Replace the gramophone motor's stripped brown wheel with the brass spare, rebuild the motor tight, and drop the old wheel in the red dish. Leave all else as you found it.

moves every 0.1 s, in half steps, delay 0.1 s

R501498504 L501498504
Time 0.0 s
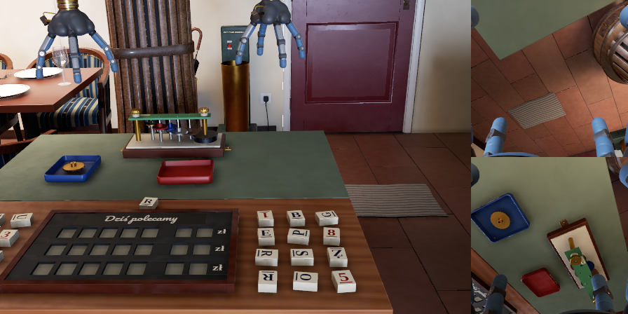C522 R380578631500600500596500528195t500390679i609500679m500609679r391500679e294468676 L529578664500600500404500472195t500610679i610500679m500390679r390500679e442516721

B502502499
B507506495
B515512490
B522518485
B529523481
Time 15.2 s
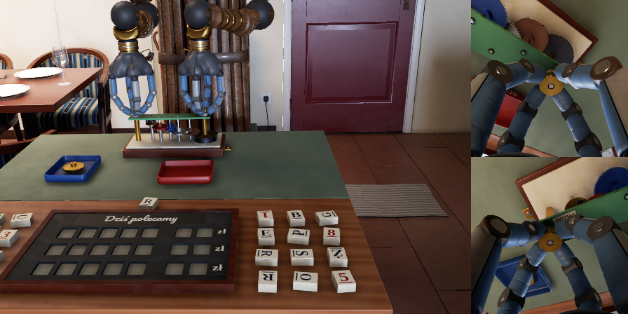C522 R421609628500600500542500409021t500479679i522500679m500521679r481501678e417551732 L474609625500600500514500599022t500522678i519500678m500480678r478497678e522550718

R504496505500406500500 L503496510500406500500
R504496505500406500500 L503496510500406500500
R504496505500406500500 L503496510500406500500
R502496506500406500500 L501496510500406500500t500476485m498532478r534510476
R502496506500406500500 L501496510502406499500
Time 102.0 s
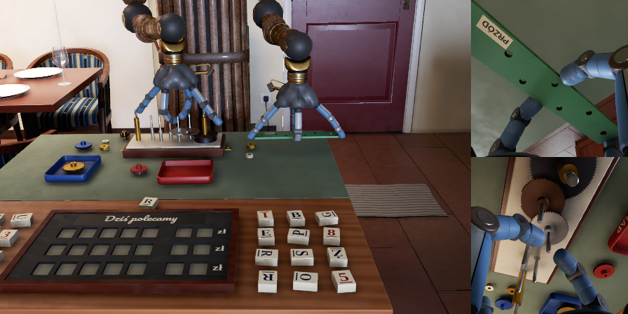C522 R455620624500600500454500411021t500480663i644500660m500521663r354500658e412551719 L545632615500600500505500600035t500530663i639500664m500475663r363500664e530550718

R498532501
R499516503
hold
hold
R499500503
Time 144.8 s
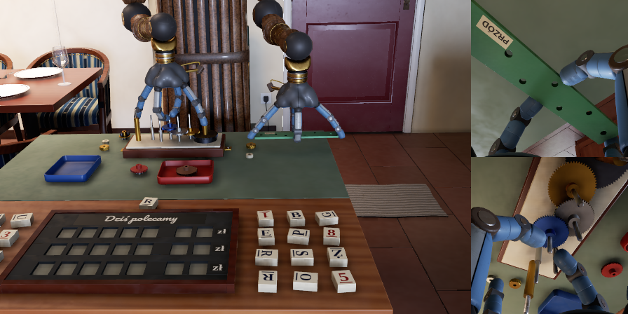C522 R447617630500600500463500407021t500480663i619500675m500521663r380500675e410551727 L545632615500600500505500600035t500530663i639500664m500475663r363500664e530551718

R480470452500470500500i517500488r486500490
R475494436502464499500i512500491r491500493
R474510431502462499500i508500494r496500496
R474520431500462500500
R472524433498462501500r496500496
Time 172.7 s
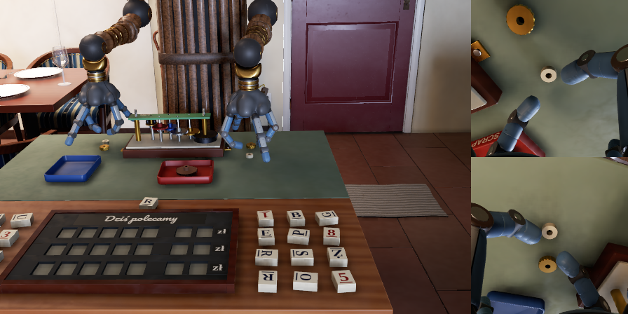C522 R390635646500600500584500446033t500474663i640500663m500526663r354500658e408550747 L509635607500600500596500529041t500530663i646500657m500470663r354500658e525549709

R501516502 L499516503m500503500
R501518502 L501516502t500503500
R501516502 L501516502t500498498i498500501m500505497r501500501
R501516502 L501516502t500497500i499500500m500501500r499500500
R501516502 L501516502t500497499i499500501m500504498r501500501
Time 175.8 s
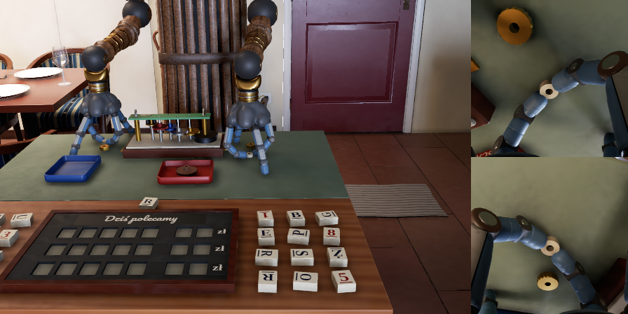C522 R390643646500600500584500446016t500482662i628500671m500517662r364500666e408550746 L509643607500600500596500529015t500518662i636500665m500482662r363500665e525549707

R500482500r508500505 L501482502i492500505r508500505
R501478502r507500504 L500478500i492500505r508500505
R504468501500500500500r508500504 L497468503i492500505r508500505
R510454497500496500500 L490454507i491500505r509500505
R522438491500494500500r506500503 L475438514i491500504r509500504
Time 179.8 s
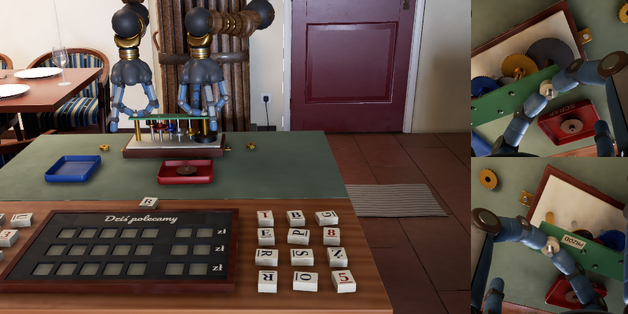C522 R421615628500600500593500462016t500482662i624500674m500518662r383500677e408551731 L475615625500600500596500529015t500518662i616500676m500482662r385500677e522550718

R501498502500500500500t500499500i501500500m500501500r499500500 Lt500501500m500499500
R501498502500502500500t500498500m500501500r499500500 L501498502500502500500t500501500
Rt500498500m500502500 Lt500502500m500498500
R501496502t500497500i498500501m500502500 L501494502t500503500m500498500
R501476502t500494500i507500496m500506500r491500495 L503476501t500506500i505500498m500494500r494500497
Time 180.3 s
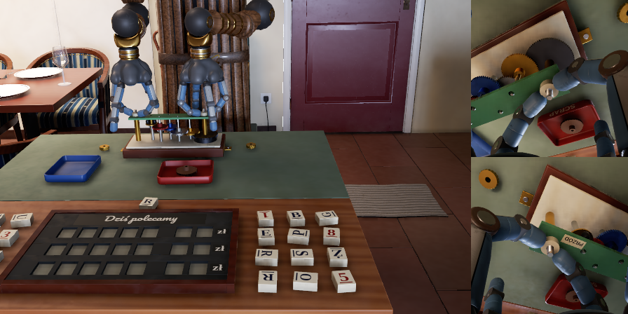C522 R421615628500600500592500462019t500480662i624500674m500519662r383500677e408551731 L475615625500600500596500529019t500519662i616500676m500481662r385500677e522550718

R497456503i514500490m500506500r483500490 L506456504i517500491m500494500r483500491
R483456514t500496501i513500491r477500486 L519456513t500504500i520500488r483500491
R468468525i511500492r482500488 L537468524i519500488r484500490
R449474537i511500491m500501501r487500490 L557476534i514500490r485500489
R435476546 L570478541i510500493r487500490
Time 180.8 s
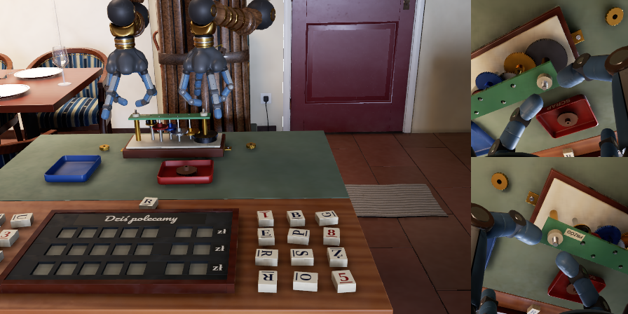C522 R418606630500600500592500462032t500474663i637500665m500526662r361500664e408551733 L479606628500600500596500529031t500526662i635500666m500475662r368500668e524551721

R437480546i506500495 L567480539i506500495
R449484537r495500496 L556484530i504500497r495500496
R471492520 L531492517
Rr496500496
R500500500r498500498
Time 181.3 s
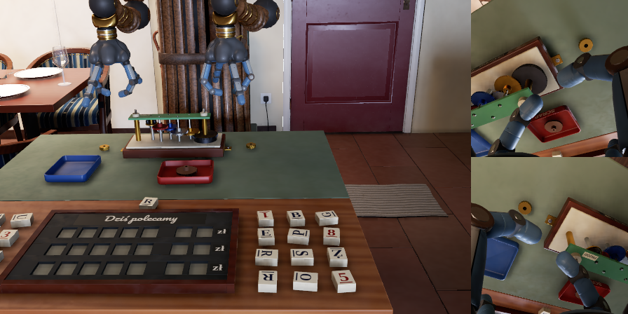C522 R404602640501600500592499462033t500474663i646500658m500526663r356500659e407550742 L493602636500600500596500529032t500526662i646500658m500474662r354500658e528551732

hold
Ri500500499 Lt500501501m500499501
L501498504t500511508i495500504m500489508r505500504
Lt500535518i484500512m500464519r516500512
Lt500562519i472500518m500439519r527500517
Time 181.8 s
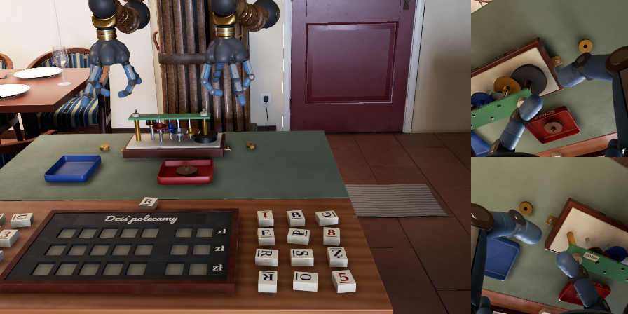C522 R403602640500600500592500462033t500474663i645500658m500526663r354500657e407550742 L493602636500600500596500529036t500528664i645500658m500472664r355500659e528551732

Lt500567509i469500517m500434509r527500514
Ri500500501 Lt500549499m500447498r520500508
Lt500526495m500470495
Ri500500501
hold
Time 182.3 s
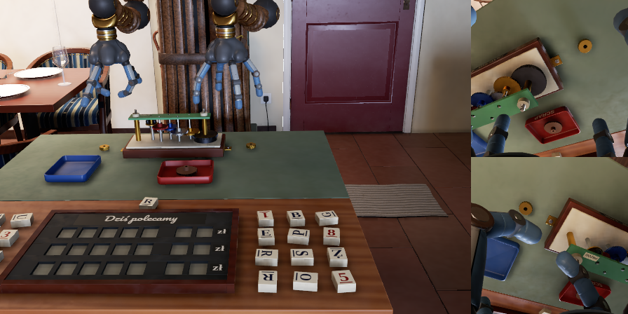C522 R403602640500600500592500462033t500474663i647500657m500526663r354500657e407550742 L494602636500600501596500529192t500606680i611500678m500395680r390500679e528551732

hold
Rt500499500m500501500
Rt500490507i496500503m500510507r505500504
Rt500469516i485500511m500536518r516500512
Rt500436518i473500516m500561518r528500518
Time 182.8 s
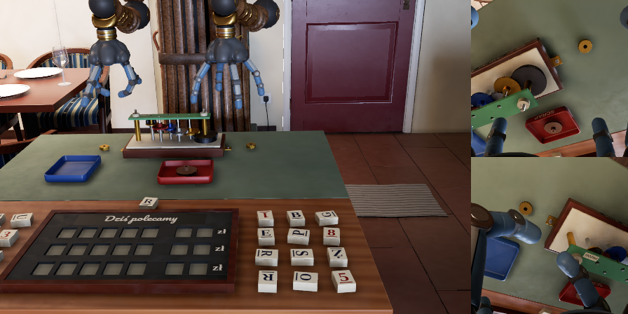C522 R403602640500600500592500462036t500472664i644500660m500528664r354500658e407550742 L494602636500600500596500529195t500610679i610500679m500391679r390500679e528551732

Rt500432509i474500513m500566509r531500517
Ri480500508m500553499
Rt500474496r512500505
hold
hold
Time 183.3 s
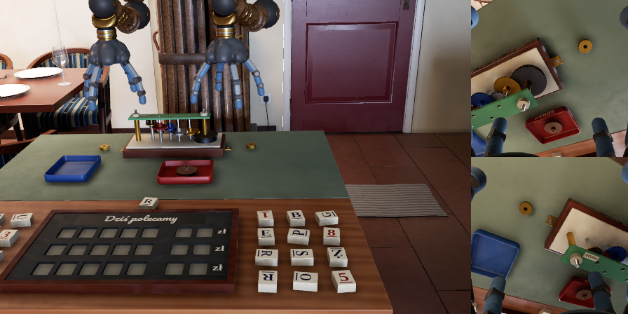C522 R403602640500600500592500462191t500395680i611500678m500606680r388500678e407550742 L494602636500600500596500529195t500610679i610500679m500391679r390500679e528551732

hold
R497502499500502500500t500506500i497500500m500498500r504500501 L508502498500486500500t500496500i497500500m500503500r503500500
R492508494500506500500t500511500i491500500m500492500r509500501 L517508493500472500500t500491500i491500500m500508500r509500500
R486510488500508500500t500512500i488500500m500489500r513500500 L524512488500460500500t500488500i488500500m500512500r512500500
R482512485500510500500t500509500i489500500m500489500r511500500 L525512488498454501500t500490500i488500500m500511500r511500500
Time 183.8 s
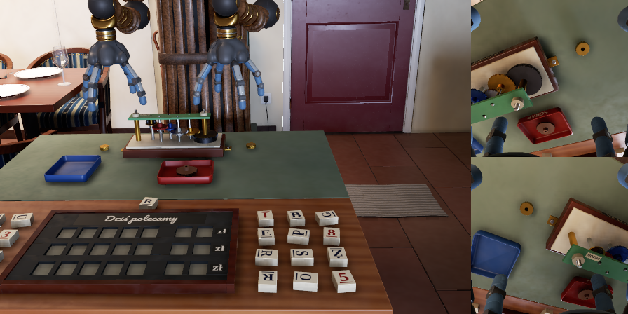C522 R403603639500600500592500460191t500396679i606500679m500606679r393500679e407550741 L495603635500600501592500539192t500606679i607500679m500394679r394500679e528551732

R480510483498512501500t500506500i489500500m500490500r510500500 L527514485498452501500t500493500i488500500m500511500r511500500
R478510484498514501500t500505500i489500500m500490500r511500500 L529514486500450500500t500495500i488500500m500511500r511500500
R481514487500514500500t500504500i489500500m500490500r511500500 L529510486500450500500t500495500i488500500m500511500r511500500
R486522490500514500500t500506500i489500500m500490500r511500500 L529508484500452500500t500494500i488500500m500511500r511500500
R491528492500514500500t500507500i489500500m500490500r511500500 L525514486500452500500t500493500i488500500m500511500r511500500
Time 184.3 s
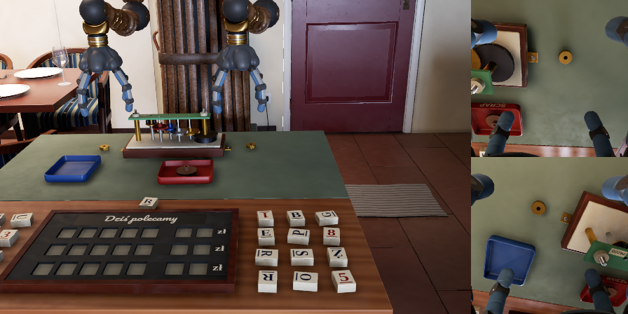C522 R397606634500600500586500450162t500408679i588500679m500590679r412500679e407551737 L503606631500600501565500576161t500593679i587500679m500412679r412500679e528551730

R492528496500512500500t500508500i488500500m500490500r511500500 L522520489500452500500t500492500i488500500m500511500r512500500
R495528497498512501500t500508500i488500500m500489500r511500500 L517526493499452498500t500491500i488500500m500511500r512500500
R495530497499514503500t500508500i488500500m500489500r511500500 L513528496497450499500t500491500i488500500m500512500r512500500
R495530497499514503500t500509500i488500500m500489500r512500500 L510530497498450501500t500491500i488500500m500512500r512500500
R496530499500512500500t500509500i488500500m500489500r512500500 L508532498500452500500t500491500i488500500m500512500r512500500
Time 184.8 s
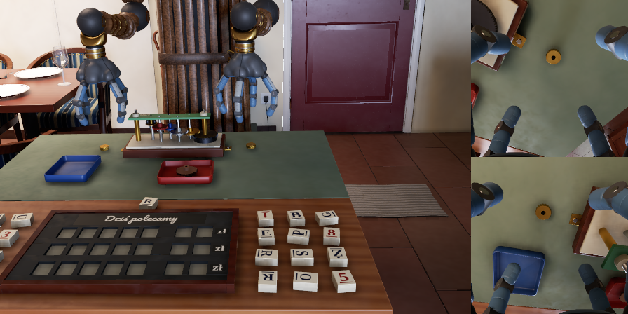C522 R395615632500600500579500439136t500419679i571500679m500574679r427500679e407551735 L508613627500600500523500597133t500580679i570500679m500428679r429500679e528551729

R496530499500512500500t500509500i488500500m500488500r512500500 L508532498500452500500t500491500i488500500m500512500r512500500
R495530497500514500500t500510500i488500500m500488500r512500500 L508534498498452501500t500489500i488500500m500512500r512500500
R497530497498514501500t500511500i488500500m500487500r513500500 L506534498498452501500t500488500i488500500m500512500r512500500
R497530499498512501500t500512500i487500500m500487500r513500500 L506532498500452500500t500488500i488500500m500513500r512500500
R497528499500512500500t500512500i487500500m500487500r513500500 L506530500500452500500t500488500i488500500m500513500r512500500
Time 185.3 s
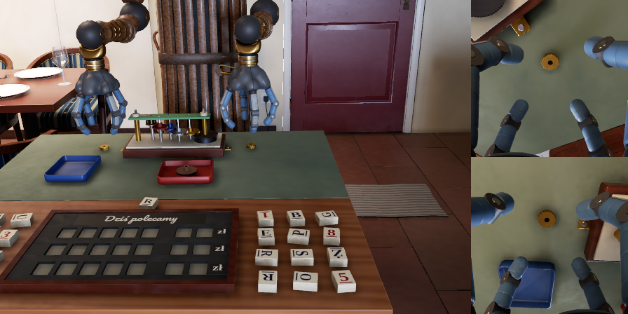C522 R394623631500600500571500429104t500434679i554500679m500558679r445500679e408551734 L510622626500600500477500597100t500565679i553500679m500445679r446500679e528551729

R497524499500510500500t500513500i487500500m500487500r513500500 L506530500498454501500t500488500i488500500m500513500r513500500
R497518499498508501500t500513500i487500500m500487500r513500500 L504526501498462501500t500488500i487500500m500513500r513500500
R498512501498506501500t500513499i494500499m500486499r512500499 L503518501500472500500t500488500i494500500m500511500r511500500
R501506502t500513499i494500499m500493499r506500499 L502508499500486500500t500488500i494500500m500506500r506500500
Rt500513500i496500500m500494500r504500500 Lt500488500m500504500r504500500
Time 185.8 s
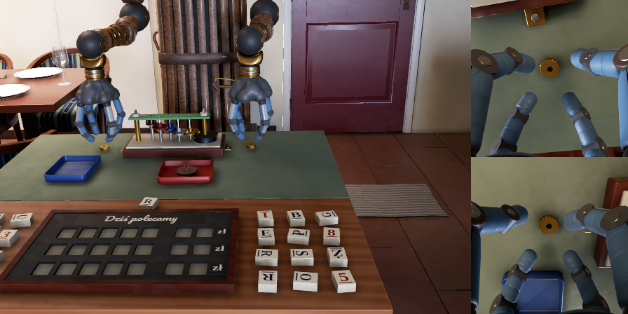C522 R393630630500600500564500423065t500454679i536500679m500538680r464500679e408551733 L511630626500600501442499581063t500546679i536500679m500464679r464500679e528551728

Rt500501500i498500500m500498500r502500500 Lt500499500i496500499m500504499r504500499
Rt500502499i492500498m500491498r508500498 Lt500497498i491500497m500508497r508500497
R500502500t500503500i499500500m500499500r501500500 L499502504t500496500i499500500m500501500r500500499
R498520501t500505500i497500499m500496499r503500499 L499520504t500495499i497500499m500503499r503500499
R499538503t500506498i495500497m500494497r506500497 L500538506t500494498i494500497m500506497r506500497
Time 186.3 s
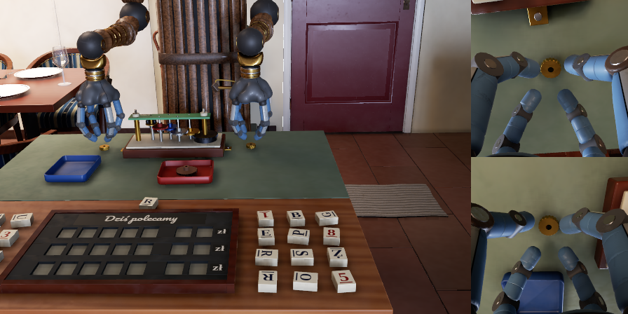C522 R393630630500600500564500423047t500463678i530500678m500530678r471500678e408551733 L511630626499600500440499580045t500536678i529500678m500471678r472500677e528551728

R501540502t500502500i502500500m500502500r498500500 L499540504t500499500i503500500m500497500r497500501
R501530502i503500501r496500501 L501532502i501500500m500499500r499500500
R501516502 L501516502t500497499i498500499m500502499r502500499
L501504502t500493497i490500496m500510496r510500496
Lt500493497i490500496r510500496
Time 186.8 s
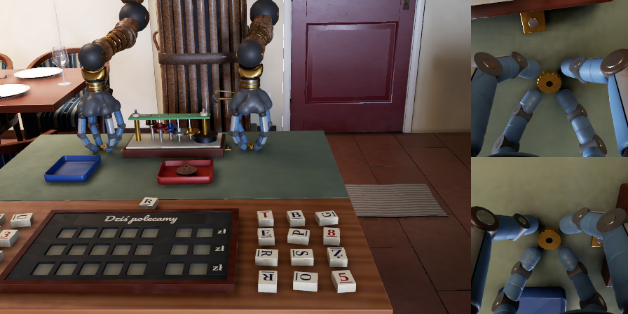C522 R393639630500600500564500423044t500467679i531500678m500531678r469500678e408551732 L511639626500600501440499580041t500532678i529500677m500471677r471500677e528551727

Lt500503502i507500503m500493503r493500503
L501498502i511500505m500489505r489500505
Li512500505m500488505r487500505
Rt500502500i499500500m500498500r502500500 Lt500500501i501500502m500499502r499500502
Rt500505500i496500500m500496500r504500500 Lt500496500i495500500m500504500r504500500
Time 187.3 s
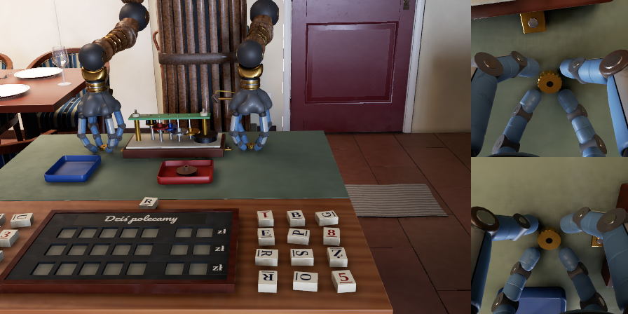C522 R393639630500600500564500423045t500467679i532500678m500532678r468500679e408551732 L511639626499600500440499580043t500532678i532500679m500469679r469500679e528551727

Lm500505500
Rt500505500i496500500m500496500r504500500 Lt500496500i494500499m500506499r506500499
Rt500505500i496500500m500496500r504500500 Lt500496501i495500500m500505500r505500500
Ri496500500m500496500r504500500 Lt500496500i495500500m500505500r505500500
Rt500505500i496500500m500496500r505500500 Lt500495500i495500500m500505500r505500500
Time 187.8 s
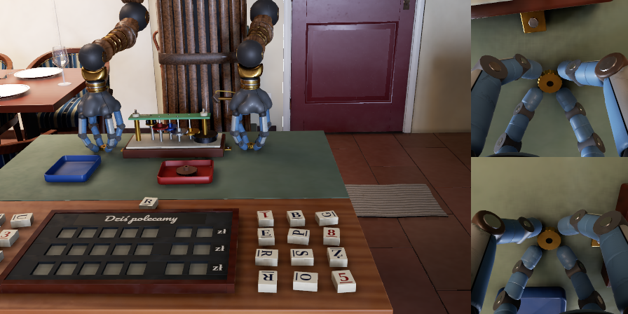C522 R393639630500600500564500423034t500474679i527500678m500527678r472500679e408551732 L511639626500600500440499580032t500527679i526500679m500475679r474500679e528551728

Rt500505500i496500500m500496500r505500500 Lt500495500i495500500m500505500r505500500
Rt500505500i496500500m500496500r505500500 Lt500495500i499500500m500505500r505500500
Rt500499500i496500500m500495500r505500500 Lt500499499i497500499m500503499r503500499
Rt500501500i500501500m500499500r501500500 Lt500496497i492500496m500507496r507500496
Rt500505497i495500497m500495497r505500497 Lt500492495i487500493m499512493r512500493
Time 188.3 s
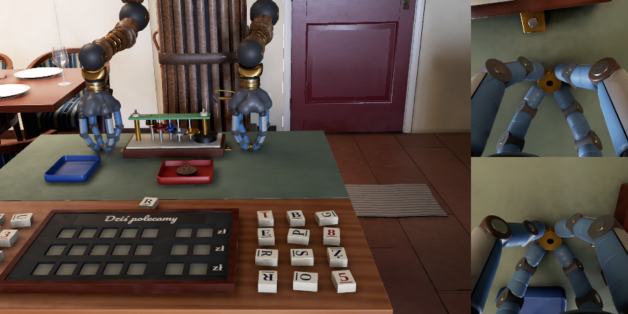C522 R393639630500600500564500423026t500478679i523500679m500523680r478500680e408551732 L511639626500600500440500580025t500523680i523500680m500479680r478500680e528551728

Rt500509496i491500495m500491495r509500495 Lt500491495i486500493r513500493
Rt500510495i487500493m500487493r513500493
Rr512500494 Lm500511494r512500494
Ri489500495 Li488500494
hold
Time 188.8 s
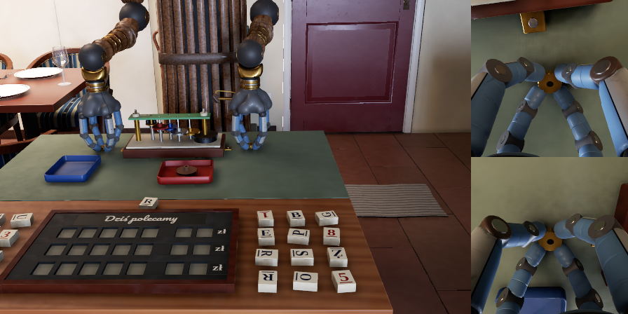C522 R393639630500600500564500423023t500480679i522500678m500522678r479500678e408551732 L511639626500600500440499580023t500522678i521500679m500480678r479500679e528551728

hold
R501486502 L501488502
R501472502500494500500 L499474503500496500500
R506452500500466500500 L492454501500476500500
R515436501500432500500 L481440500500452500500
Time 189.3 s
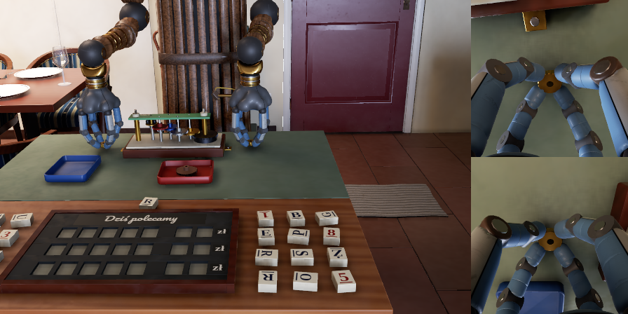C522 R393635630500600500568500427023t500480679i522500678m500522678r479500678e408551733 L511635626500600500438499578023t500522678i521500679m500480678r479500679e528551728

R525424498500412500500 L465428501500434500500
R531422498500404500500 L452422501500424500500
R537422497502400499500 L445420499500420500500
R539422498502400499500 L441424500500420500500
R543426497500402500500 L437432499502422499500
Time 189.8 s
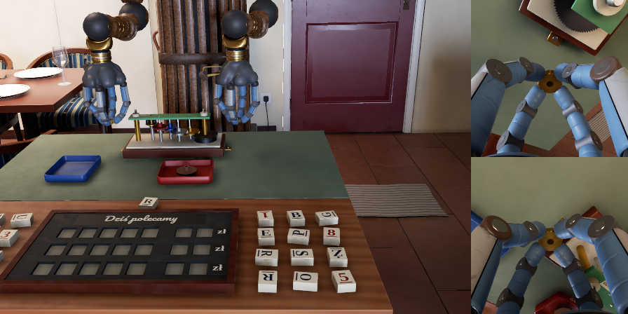C522 R401615630500600500600500504023t500480679i522500678m500522678r479500678e407551734 L499615626500600499403500523023t500522678i521500679m500480678r479500679e527551727

R547432495500402500500 L433438501502422499500
R555442495502404499500 L433446501500426500500
R568454495502404499500 L433456501500432500500
R566480496500410500500 L439476501501440502500
R553510496500420500500 L449500499501446502500
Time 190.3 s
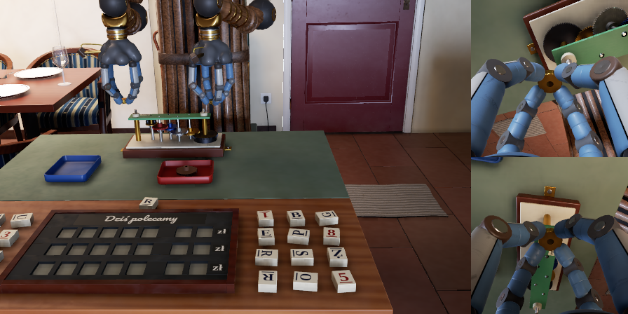C522 R416599628500600500558500582023t500480679i522500678m500522678r479500678e407551730 L480601626501600499410500456023t500522678i521500679m500480678r479500679e524551719

R533522498500444500500 L467512502501462502500
R515514501 L488510502
R503506503499496498500i489499494m501488494r511501494 L499504503
hold
hold
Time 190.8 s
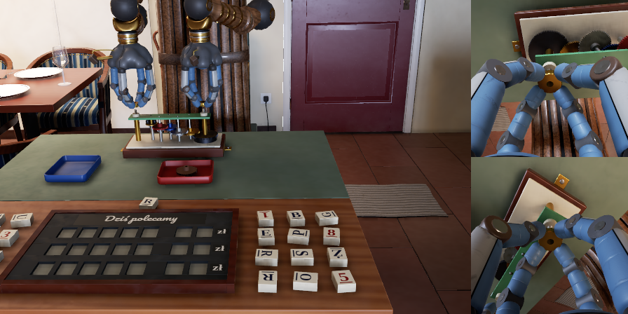C522 R422603627500600500528500596023t500480679i522500678m500522678r479500678e407551729 L475603626500600500422500438023t500522678i521500679m500480678r479500679e523550717

hold
R501500502 L503502501
R501502502 L503504501
R501506502 L503506501
R501508502 L501508502
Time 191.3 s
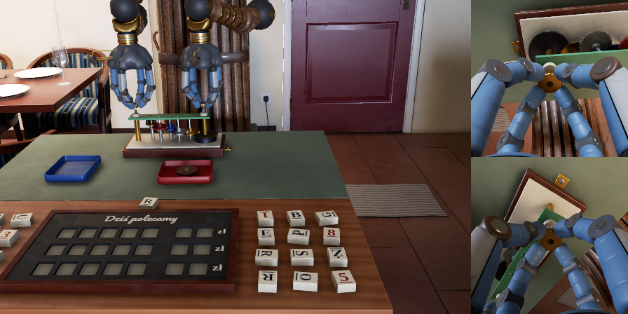C522 R421604627500600500528500596023t500480679i522499678m500522678r479500678e407551729 L475604625500600500422500438023t500522678i521500679m500480678r479500679e523550717

R501508502 L501510504
R501506502 L501508504
R501504502 L501504502
hold
hold
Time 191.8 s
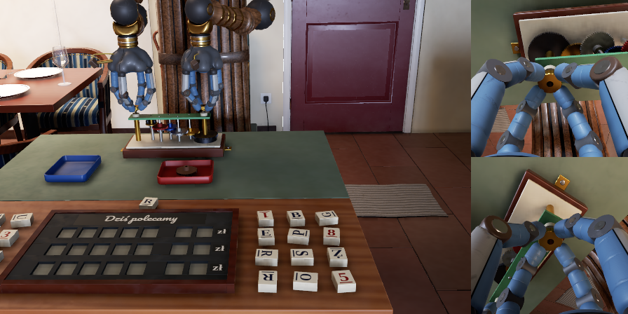C522 R421606627500600500528500596023t500480679i522499678m500522678r479500678e407551729 L475606626500600500422500438023t500522678i521500679m500480678r479500679e523550717

Rm499488494r511499495
Rt500510495i487500493m499485492r513499493 Lt500491495i485501492m500514492r514501492
R501500502t500511494i484500492m499483491r515499492 L501502502t500490495i483501491m500516491r517501491
R501504502t500512494m500483491r516500491 L501504502t500489494r517501490
R501506502 L501504502
R501504502500506500500 L501504502500506500500
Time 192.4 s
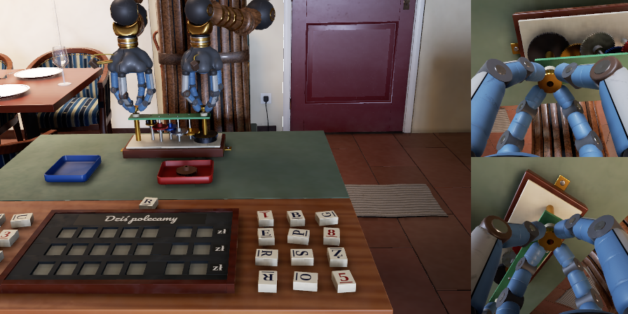C522 R421606627500600500528500596022t500480679i521500678m499522678r479500678e407551730 L475607626500600500422500438022t500522678i521500679m500480678r479500678e523550717

R501500502500540500500 L501502502500540500500
R501498502500576500500 L501500502500576500500
R501498502500592500500 L501500502500592500500
R501498502500596500500 L501500502500594500500
R501498502500596500500 L501500502500594500500
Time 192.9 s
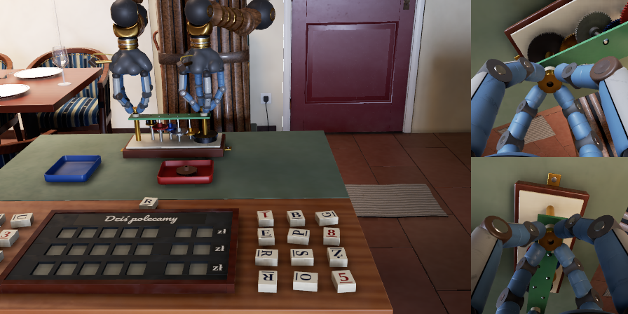C522 R421607627500600500569500573022t500480679i521500678m500522678r479500678e407551730 L475607626500600500402500480022t500522678i521500678m500480678r479501678e523550717

R501498502500594500500 L501500502500596500500
R501498502500594500500 L501500502500596500500
R501498502500596500500 L501500502500594500500
R501498502500596500500 L501500504501594502500
R503498501500596500500 L501500504501596502500
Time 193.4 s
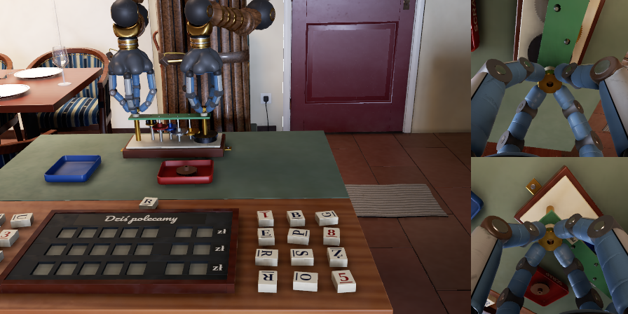C522 R421607628500600500600500491022t500480679i522499678m500522678r480500678e408551730 L475607625500600500423500564022t500522678i521500678m500480678r479501678e523550717

R503498501500594500500 L501500504500596500500
R503498501500594500500 L501500504499594498500
R500498500499596498500 L501500504500594500500
R500498500499596498500 L501500504502594499500t500490495i483502490m501516491r516500491
R502498499500596500500 L501500504500596500500
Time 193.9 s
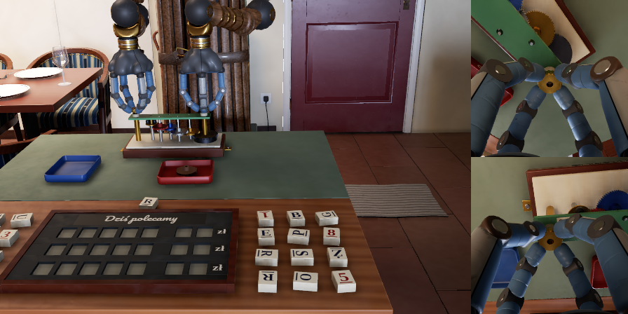C522 R421607628500600500554500416022t500480679i522499678m500522678r480500678e408551730 L475607625499600500503500600022t500522678i521500678m500480678r479500678e523550717

R502498499500594500500 L501500504500596500500
R502498499498594501500 L503500503499594498500
R502498499498596501500 L503500503499594498500
R500498500498596501500 L503500503500594500500
R500498500500596500500 L503500503500594500500
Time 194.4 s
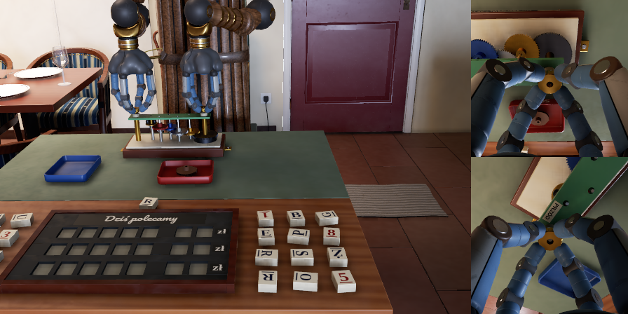C522 R421607628500600500468500405022t500480679i522499678m500522678r480500678e409551730 L475607625500600500580500560022t500522678i521500678m500480678r479500678e523550717

R499498498500596500500i484501491m499484491r515499492 L503500503500596500500
R499498498498594501500 L503500503499596498500
R500498500498594501500 L503500503499594498500
R500498500500596500500 L503500503500594500500
R498498501500596500500 L504500501500594500500
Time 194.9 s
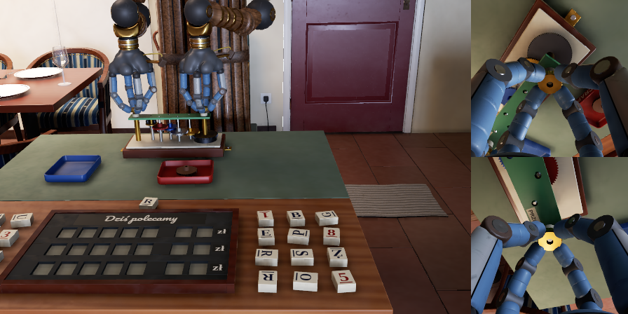C522 R422607628500600500406500466022t500480679i521499678m499522678r479499678e410551730 L474607626500600500597500474022t500522678i521500678m500480678r479500678e523550717

R498498501499596503500 L504500501500594500500
R500498500499596503500 L503500501499594498500
R498498501500596500500 L503500501499596498500
R498498501500594500500 L503500501500596500500
R498500501500594500500 L503500501500594500500
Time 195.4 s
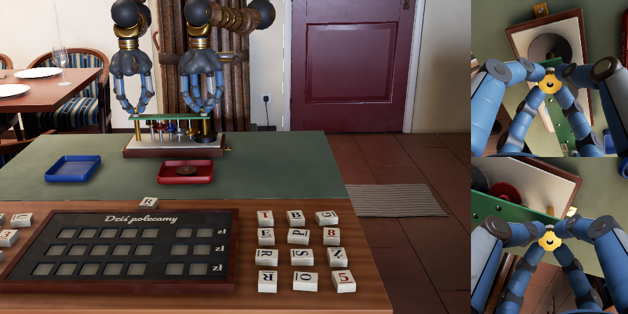C522 R422607628500600500416500554022t500480679i521500678m499522678r479499678e410551730 L475607626500600500540500408022t500522678i521500678m500480678r479500678e523550717

R498498501501584502500 L503500501500582500500
R499498503501548502500t500513493i485499492m501484492r516500491 L503500501500546500500
L503500501500514500500
R499498503498502501500
hold
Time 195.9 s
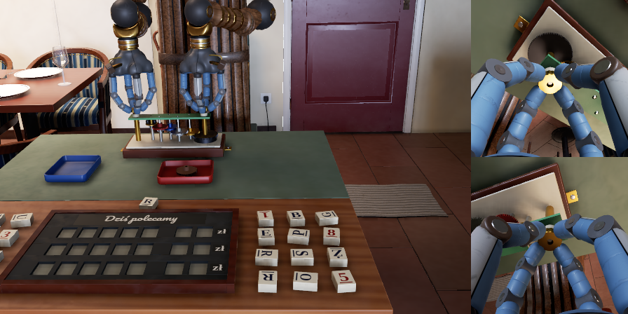C522 R422607627500600501458500591022t500480679i521499678m499522678r479499678e411551730 L475607626500600500484500401022t500522678i521500678m500480678r479500678e523550717

hold
Rt500508496i490499495m500489495r511500495 Lt500493497i489501495m501511495r511500495
R499500503500496500500t500502499i498500499m500497499r503500499 Lt500498499i497500499m500503499r503500499
R499500503500498500500t500499500i501500500m500501500r499500500 Lt500501500i501500500m500499500r499500500
R499500503501494502500t500499500i501500500m500501500r499500500 L503500501500492500500t500501500i501500500m500499500r499500500
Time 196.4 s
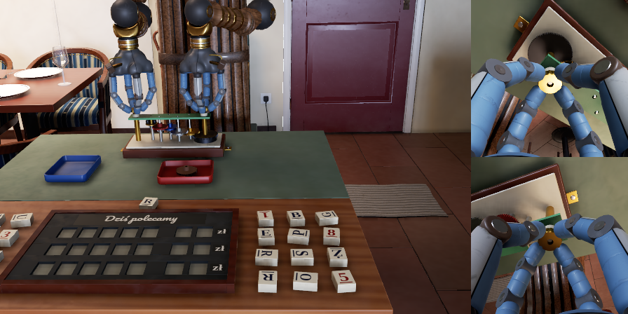C522 R422607627500600500458500591024t500479679i522499678m499522679r478499679e411551730 L475607626500600500484500401024t500523678i521500679m500479679r478500679e523550717

R498500501501460502500t500498500i502500500m500502500r498500500 L500502500500458500500t500502499i502500499m500498499r498500499
R501500502500422500500t500498499i503500499m500503499r498500499 L500502500500424500500t500502499i503500499m500498499r498500499
R501500502500406500500t500493499i506500500m501506499r495501499 L501498502500408500500t500506500i507500500m500493500r494500500
R501498502500402500500t500493499i504500500m501507500r494501499 L501498502499404498500t500505501i507500501m500492500r494500500
R501498502500402500500t500495500i503500501m501504501 L501498502499402498500t500503501i505500501
